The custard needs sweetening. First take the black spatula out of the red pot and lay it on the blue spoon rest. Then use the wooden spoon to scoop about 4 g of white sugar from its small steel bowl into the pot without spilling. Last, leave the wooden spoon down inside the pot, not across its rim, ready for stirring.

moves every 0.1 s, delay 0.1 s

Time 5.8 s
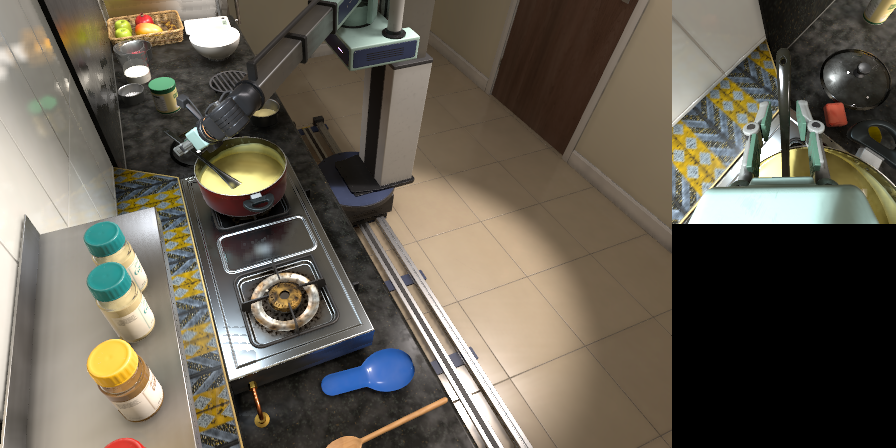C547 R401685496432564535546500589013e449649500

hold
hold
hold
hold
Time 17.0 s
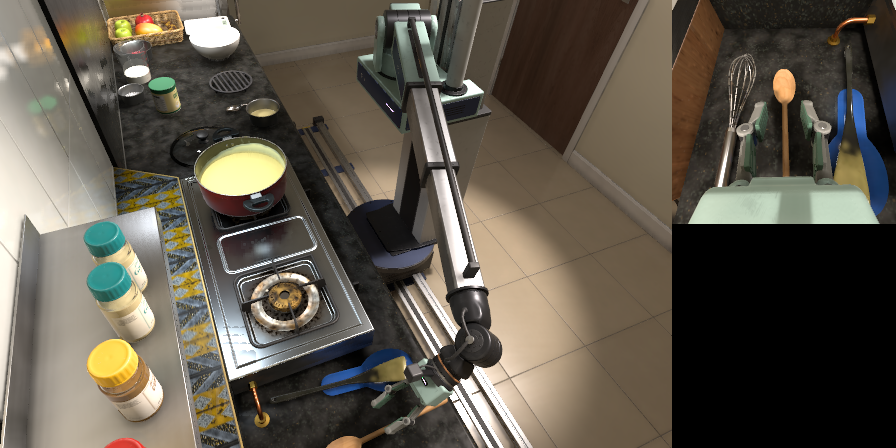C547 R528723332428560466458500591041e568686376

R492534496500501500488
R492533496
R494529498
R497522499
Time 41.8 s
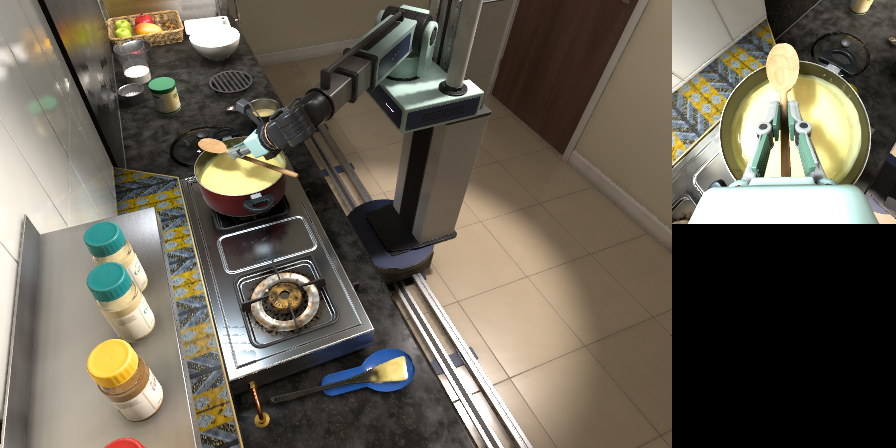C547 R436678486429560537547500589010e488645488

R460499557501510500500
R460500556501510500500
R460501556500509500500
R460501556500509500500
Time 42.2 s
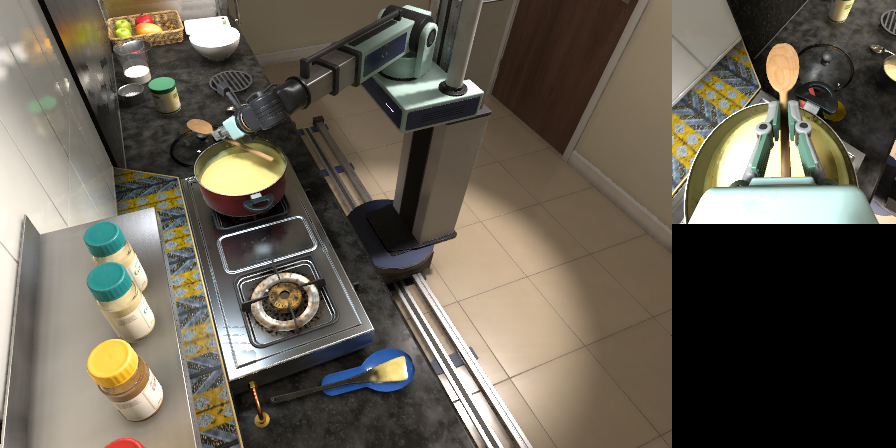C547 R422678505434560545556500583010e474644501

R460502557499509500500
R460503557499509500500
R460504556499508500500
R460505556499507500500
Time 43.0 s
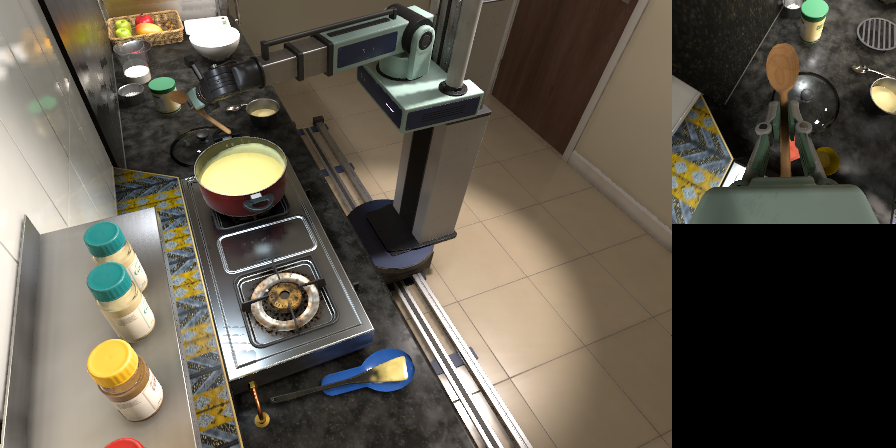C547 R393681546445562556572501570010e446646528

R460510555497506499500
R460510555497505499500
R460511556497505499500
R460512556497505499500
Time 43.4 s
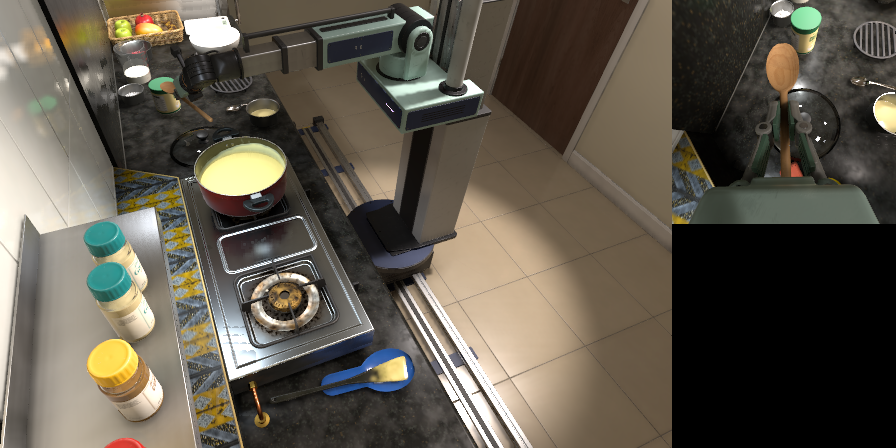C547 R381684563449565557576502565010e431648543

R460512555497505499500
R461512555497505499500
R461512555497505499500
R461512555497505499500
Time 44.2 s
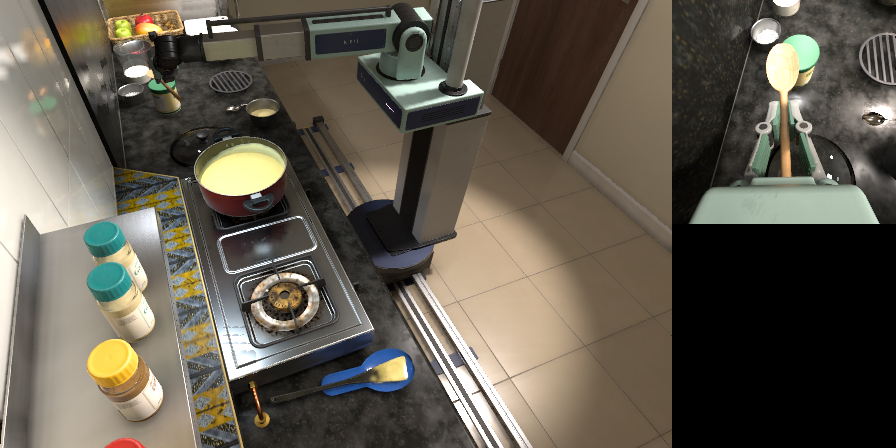C547 R354693601458571557583504555010e400652574

R460512555497505499500
R461512555497505499500
R461512554497505499500
R463511552497505499500
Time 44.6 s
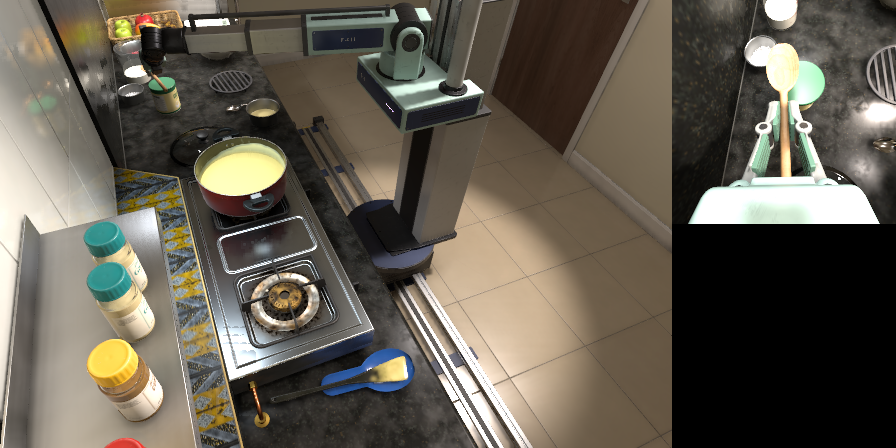C547 R340697620463573557586505550010e384655590

R470509543
R478506531498503500500
R488503517
hold
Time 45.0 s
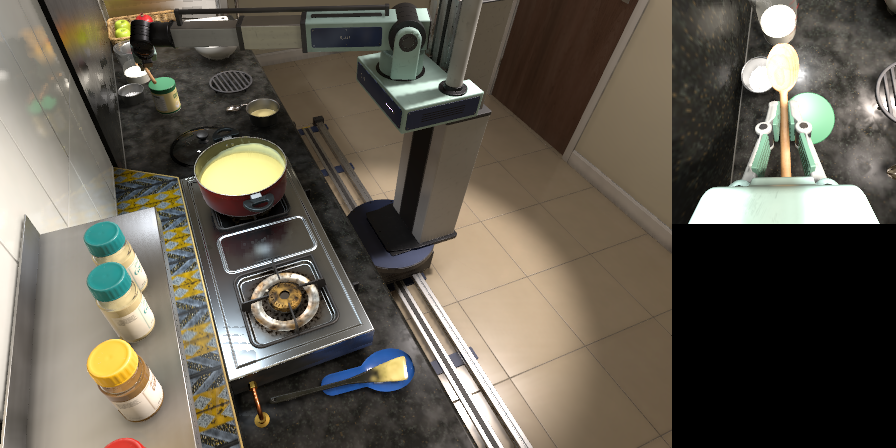C547 R330700633466575556589506546010e374656601

hold
R500500500
hold
hold
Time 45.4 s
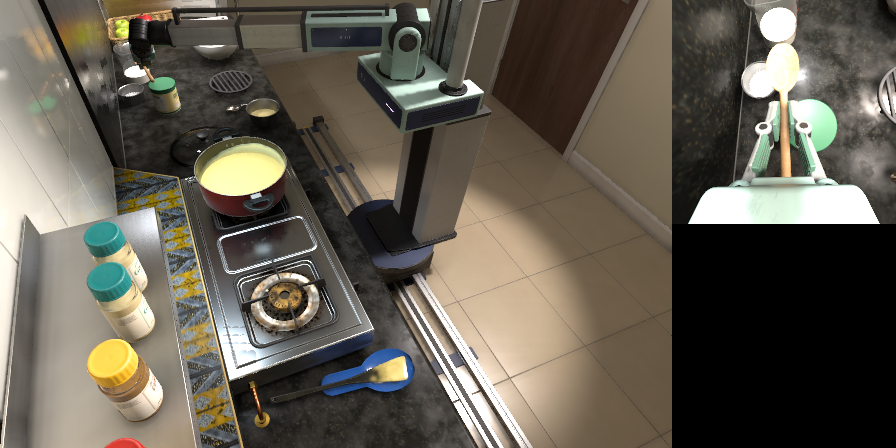C547 R329700635466575556589506546010e374656602

R495500497495500497500
R489501495489500494500
R483502494484500491500
R479503495481500490500
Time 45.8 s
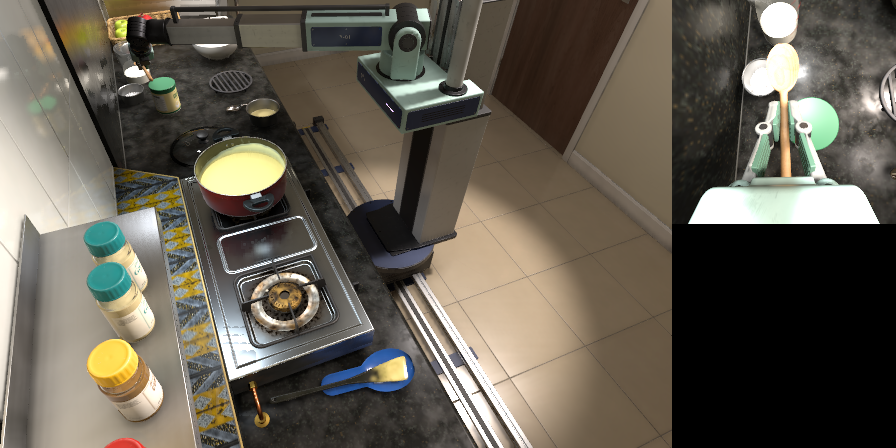C547 R327700634469580551589506545010e368653604

R477503496479499489500
R476504497478499489500
R476505498478500489500
R476508500478500489500
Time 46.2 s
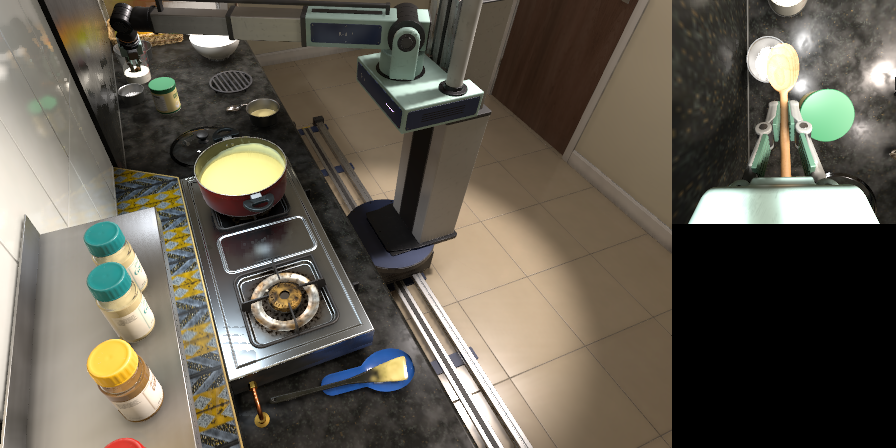C547 R319702632480593530589505544010e354648614

R478511503479500488500
R480514507479500488500
R483518510480500489500
R486522511482500491500
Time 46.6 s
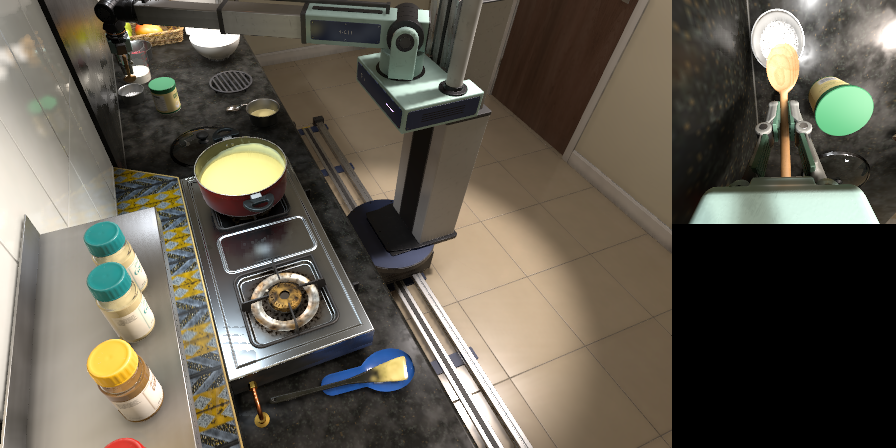C547 R311706634495600503590503543010e339649628

R490523509487500494500
R494522506492500496500
R497521503
R499522502500500500500
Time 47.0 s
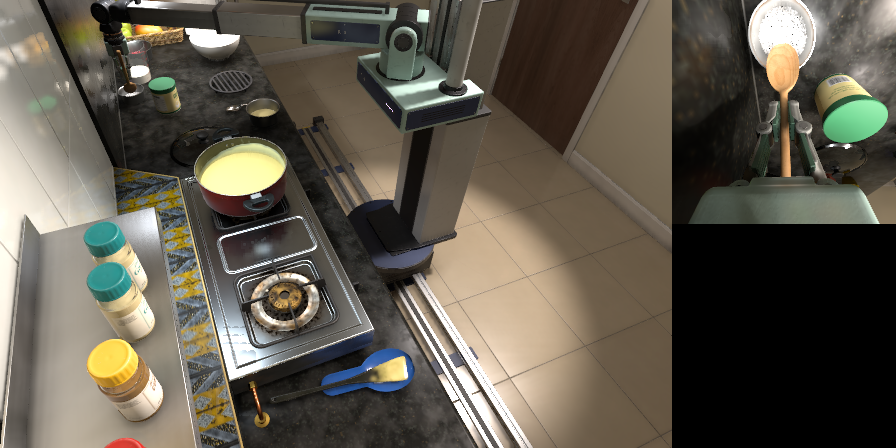C547 R309713636501600491590503543010e332656637

R500521500505500503500
R501518499510500506500
R501516498516500508500
R501515499519500510500
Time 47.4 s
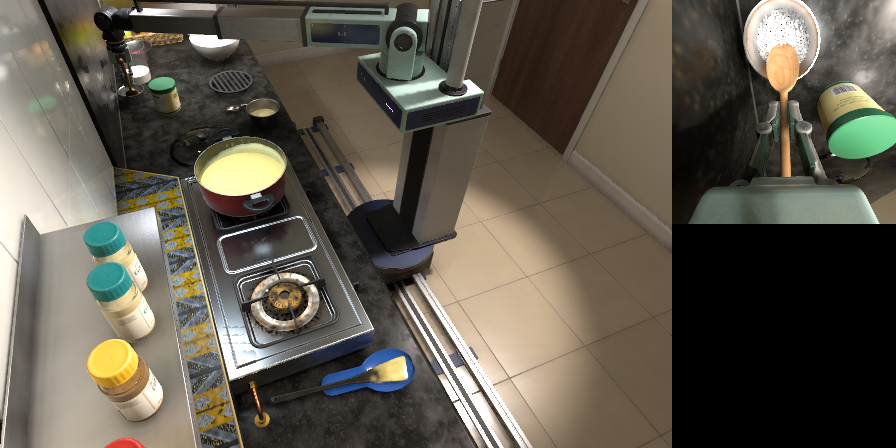C547 R309720636497600497590504543010e336662632

R499516500520500511500
R499516502520500511500
R499513501520500511500
R501510498520500511500
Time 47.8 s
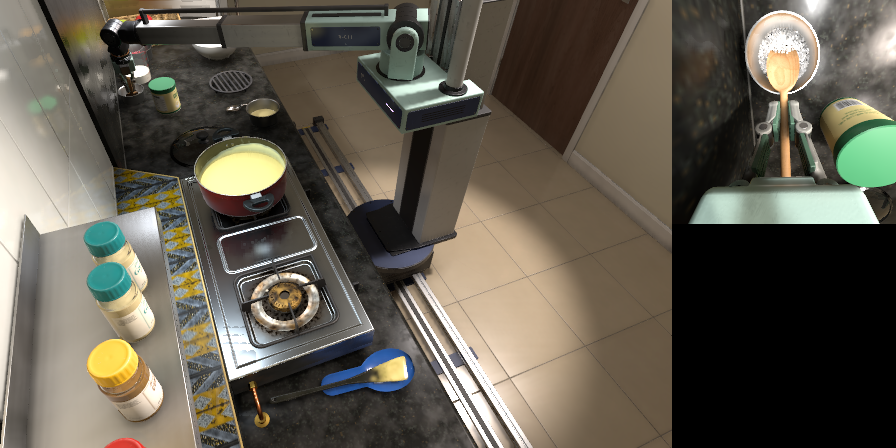C547 R308726636483596523590505544010e343669620

R503507495521500511500
R504505493521500511500
R504503491521500511500
R505503490522500512500
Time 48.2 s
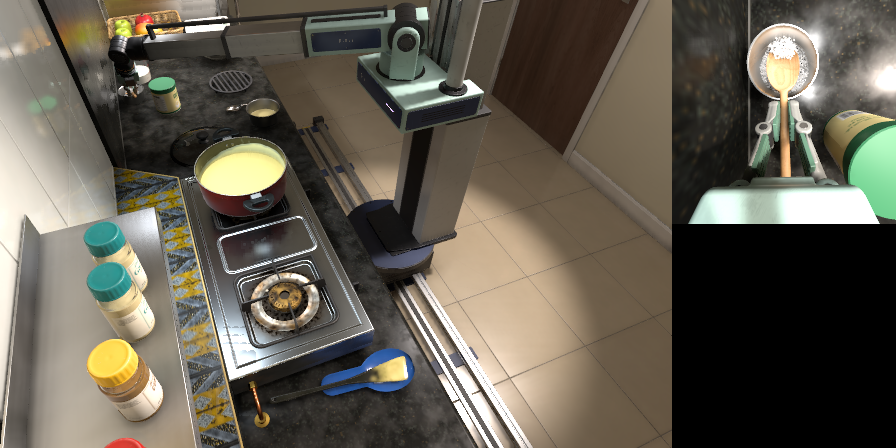C547 R309728635473586543589505545010e350677607

R506502489522500512500
R506502489522500512500
R505502489521500511500
R504500490521499511500
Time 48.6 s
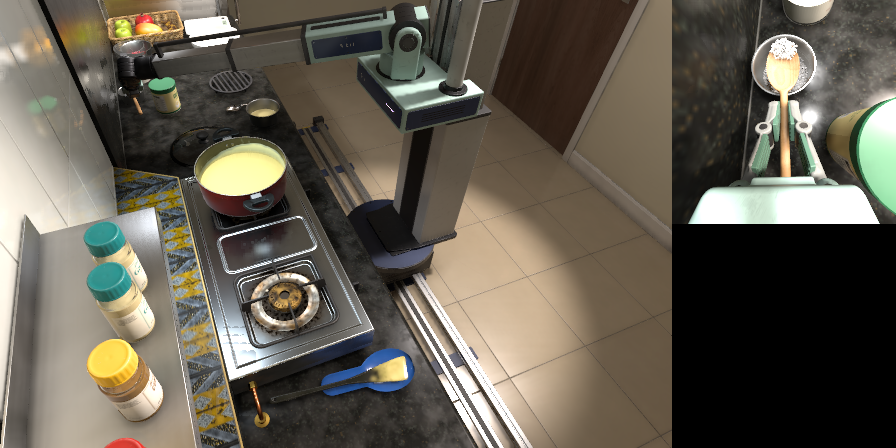C547 R311729631462568563588506546010e358687594

R503496493521499511500
R502490496521500511500
R501482498520500511500
R500475500518500510500
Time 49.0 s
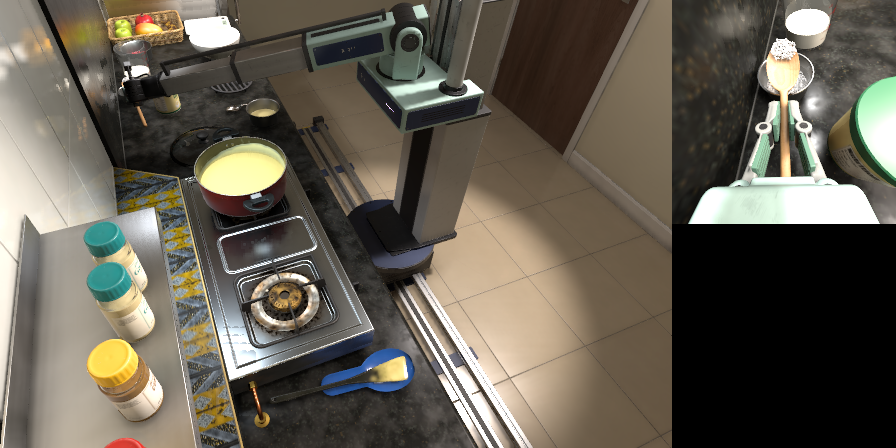C547 R312726629454543578587506548010e363696586

R500473501514500508500
R500477501510500505500
R500486500
R500493500
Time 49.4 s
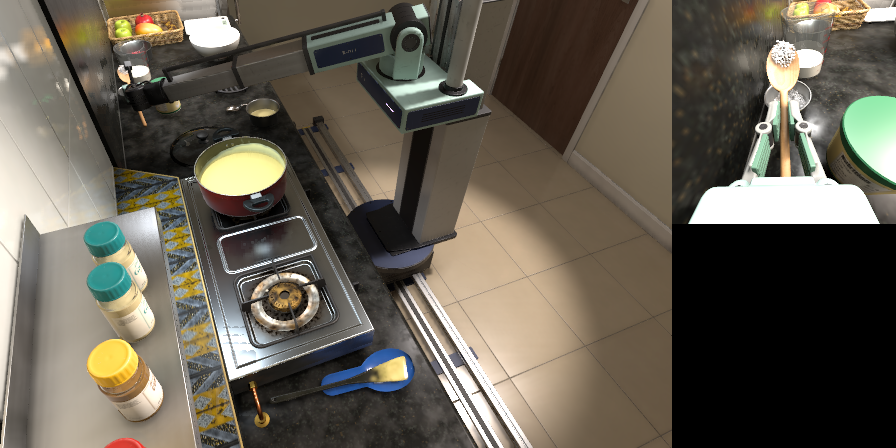C547 R312719629451529582587506549010e364696584

hold
hold
hold
hold
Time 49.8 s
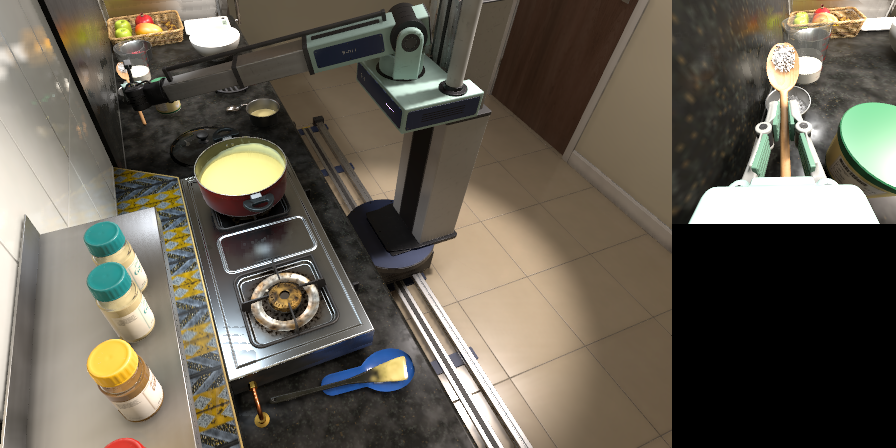C547 R312718629451528583587505549010e364696584

hold
hold
hold
hold
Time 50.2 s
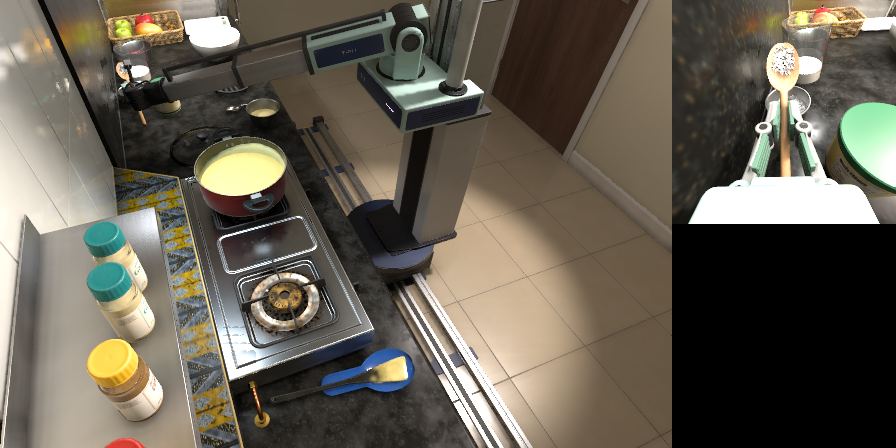C547 R312718629451528583587505549010e364696584

hold
hold
hold
hold
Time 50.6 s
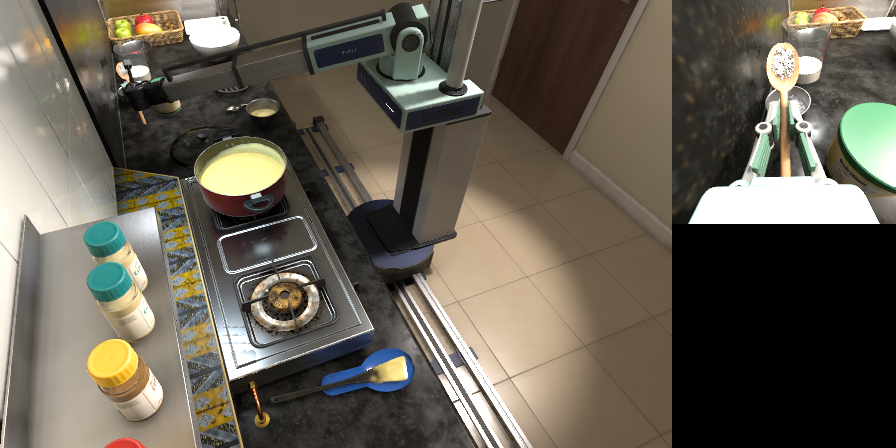C547 R312718629451528583587505549010e364696584

hold
hold
hold
hold
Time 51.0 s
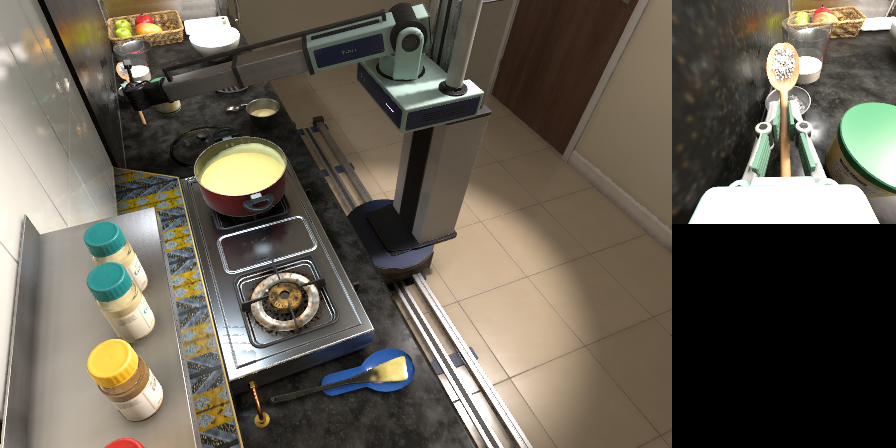C547 R312718629451528583587505549010e364696584

R505494495499499500500
R511488489499498499500
R521477480497496498500
R528469473496495497500
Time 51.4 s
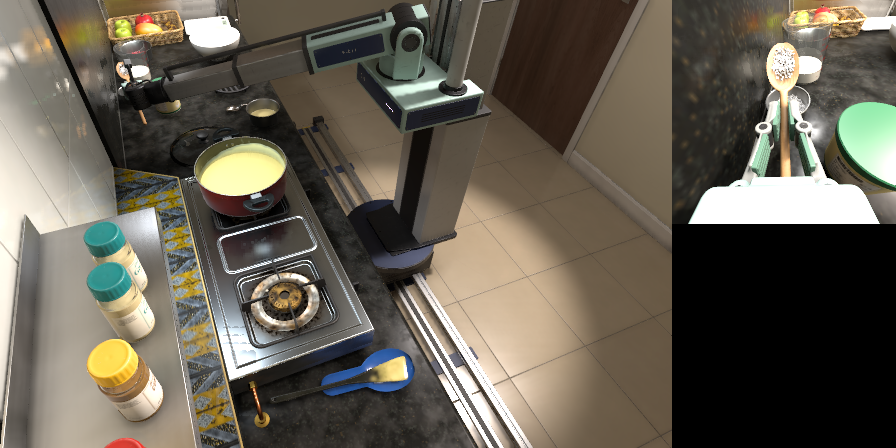C547 R314716627450529582586505550010e368692582

R534462467495494497500
R538459464494493496500
R539457462494493496500
R540457462494493496500
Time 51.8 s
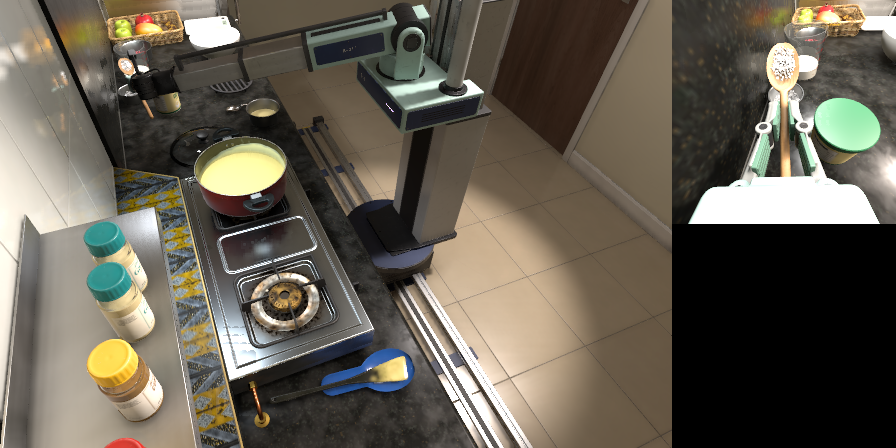C547 R326703616446536576583505556010e383676575

R541459461495493496500
R542461460495492496500
R544465459495492496500
R545468457496491497500
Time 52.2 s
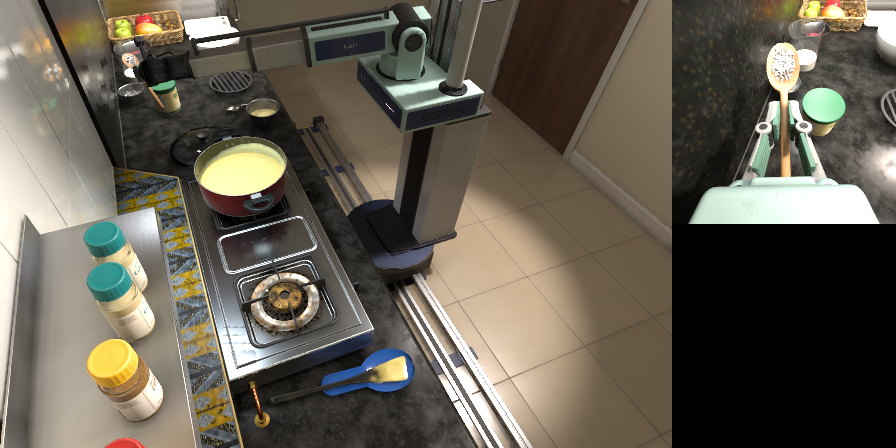C547 R340689603441543568577505563010e400660567

R546472456496491497500
R548477455497491498500
R549481454497491498500
R550486454498491498500
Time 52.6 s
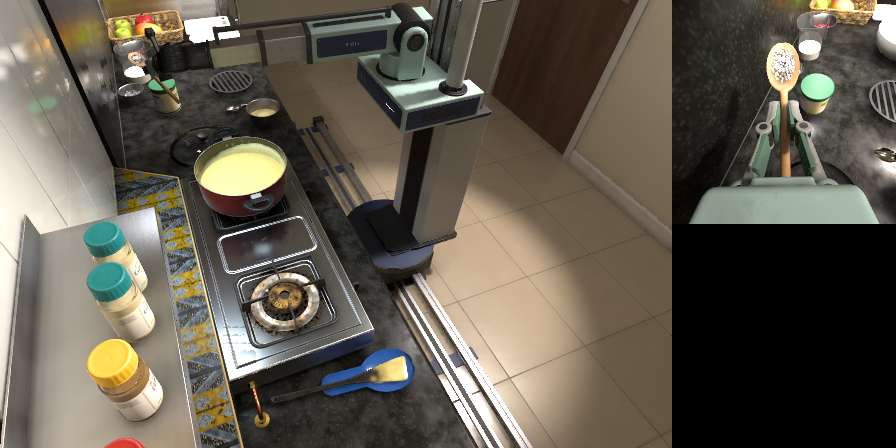C547 R356680588436548560571506571010e419651559

R550490453499490498500
R550494453499490499500
R550497453499490499500
R549497453499490499500
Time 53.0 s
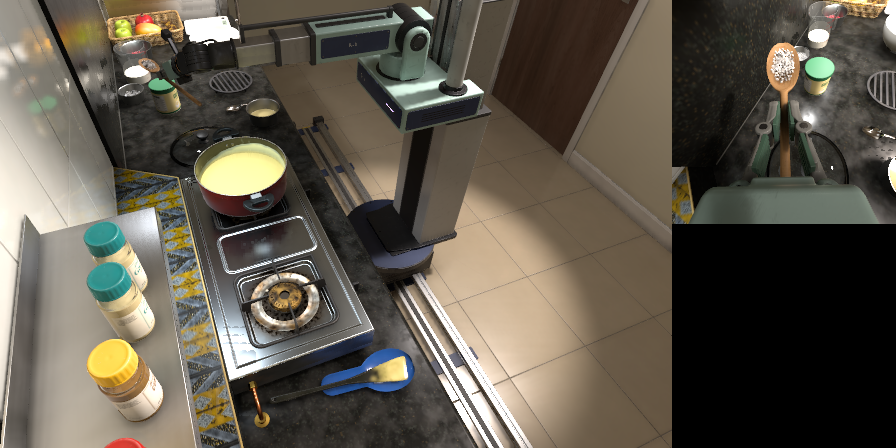C547 R373676571430550552562506578010e438648550

R549497454500490499500
R549497454500490499500
R549497454499491499500
R549497454499491499500
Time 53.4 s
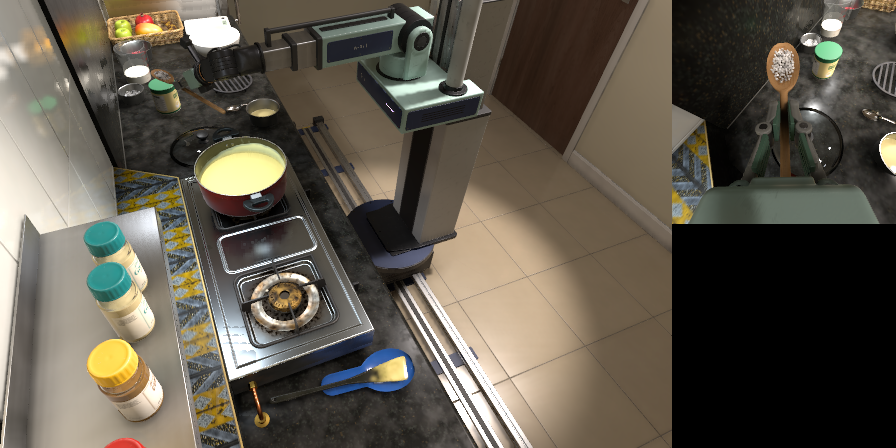C547 R390675556425551543553505585010e457646542

R548497454499490499500
R548498454499490499500
R548499454499490499500
R548501454499490499500
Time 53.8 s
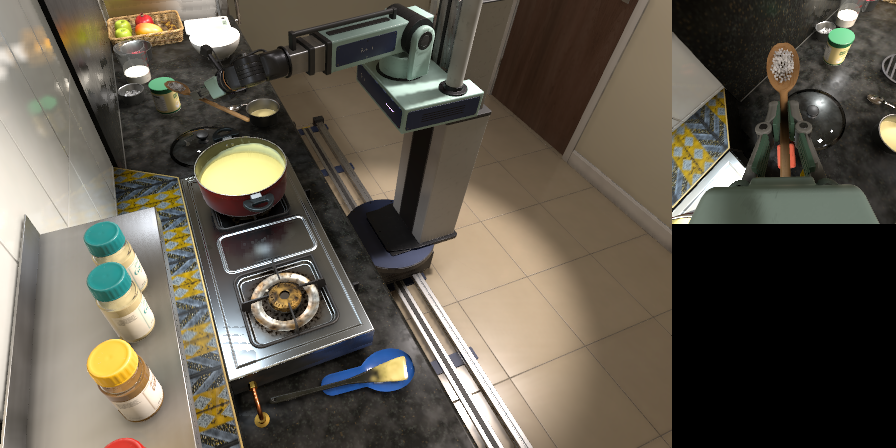C547 R407674540422552534543506590010e474645534

R547502454499490499500
R547503455500490499500
R546503455500490498500
R546504455500490498500
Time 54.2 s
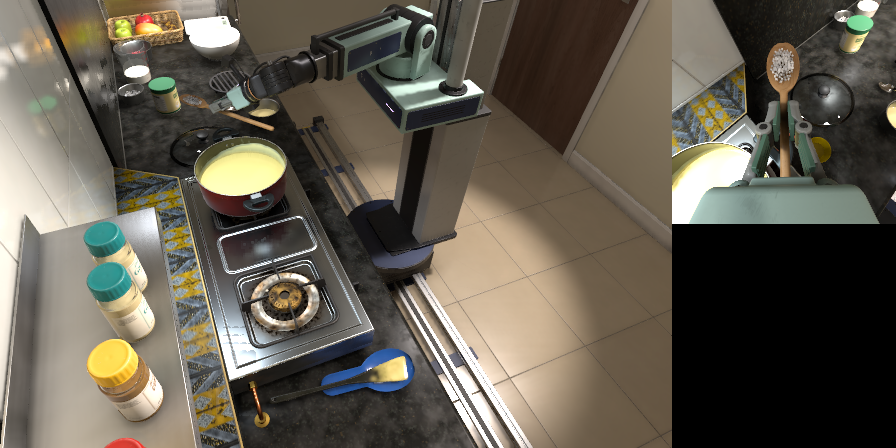C547 R423675524419553524532506595010e489645527

R546506454499490498500
R546507455499490499500
R545508455499490499500
R545508455500490499500
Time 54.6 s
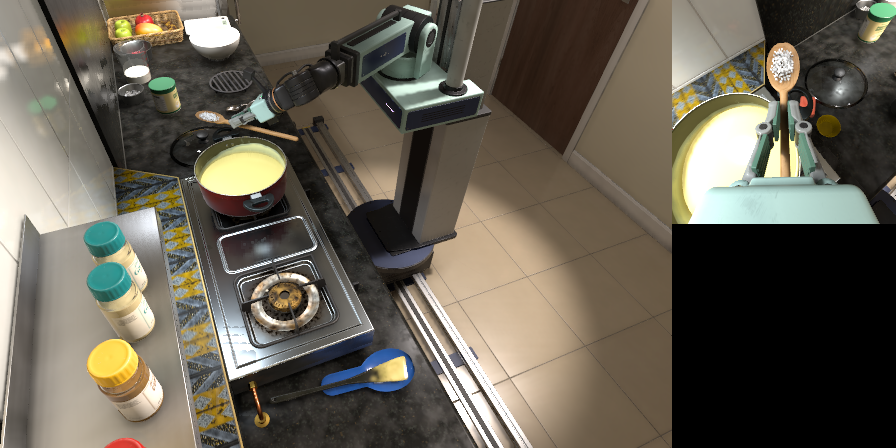C547 R441677507417554513519506598010e503647520

R544509455500490498500
R543509455500491498500
R540508459499491498500
R535507464499492499500
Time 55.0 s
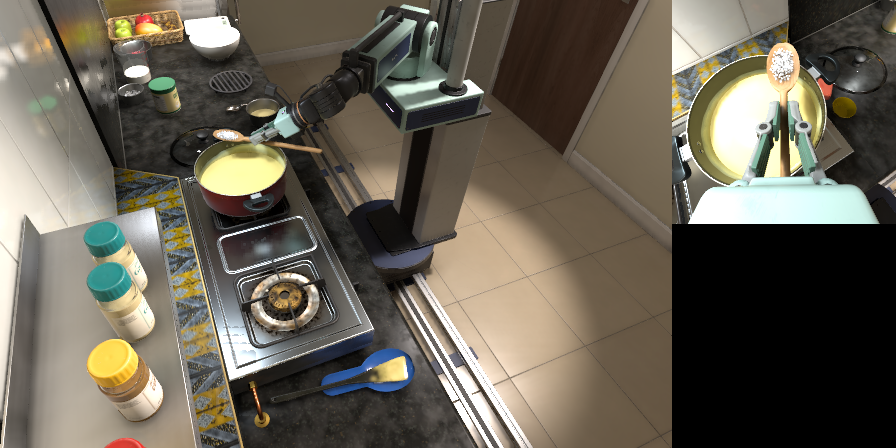C547 R454679494417555505510505599010e514648512

R526505473499494499500
R518504481500496499500
R509502489
hold
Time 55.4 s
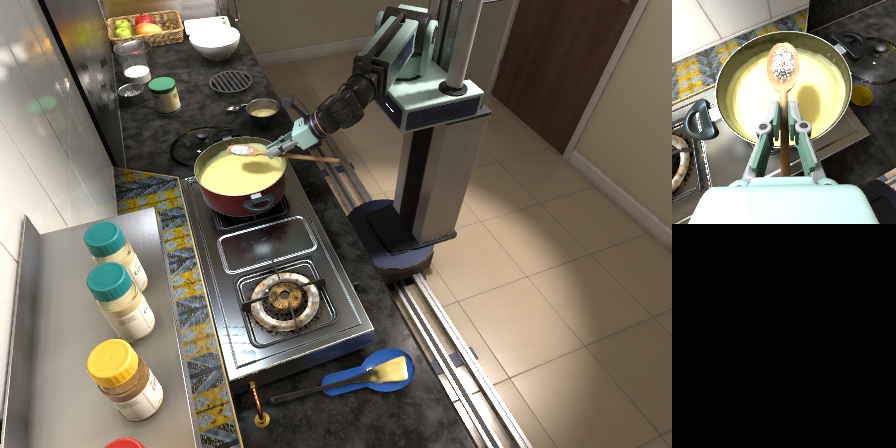C547 R463681485417556499503506600010e520649508

hold
R500500500
hold
hold
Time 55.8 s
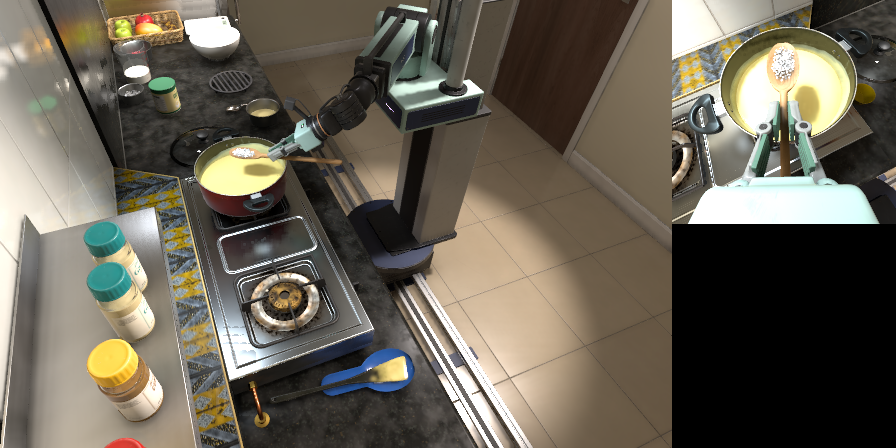C547 R464681484418557499503506600010e520649508

R499500500499500495500
R499499500499500488500
R498498500499500482500
R497498500499499478500
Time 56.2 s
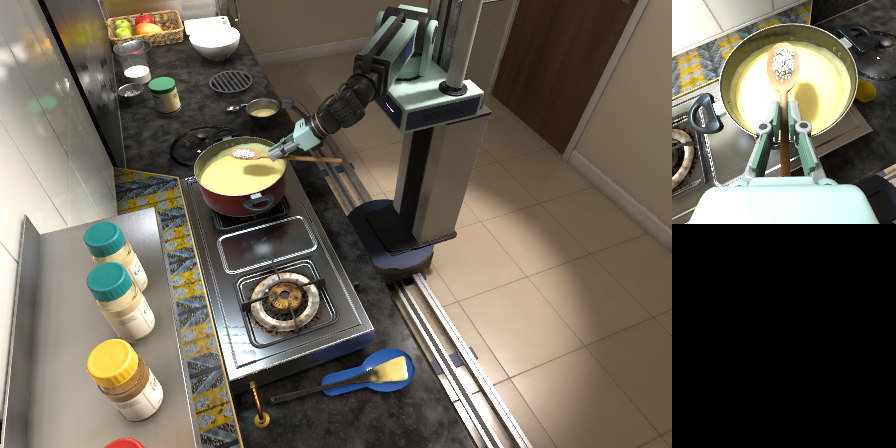C547 R463681484422563499503506600010e517645508

R495499500499499476500
R493499500499500476500
R493499500499500476500
R493499500499500476500
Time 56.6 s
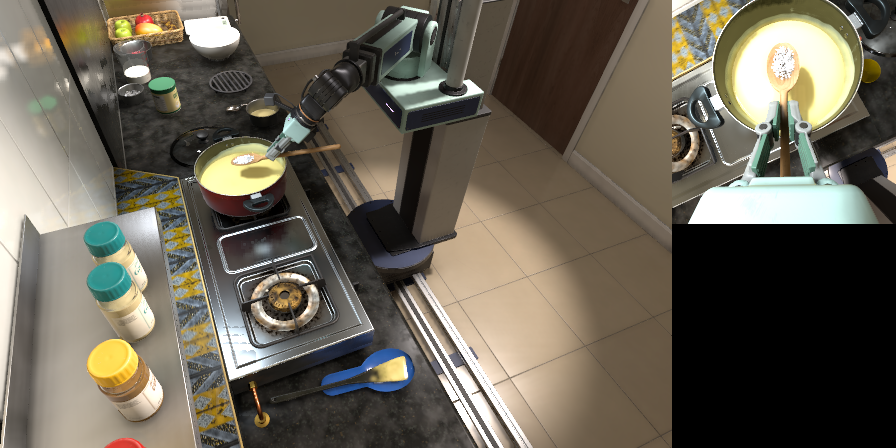C547 R461681484445584498505506600010e505636507

R493499500499500476500
R492499500499500476500
R492497500499500479500
R492495500499500482500
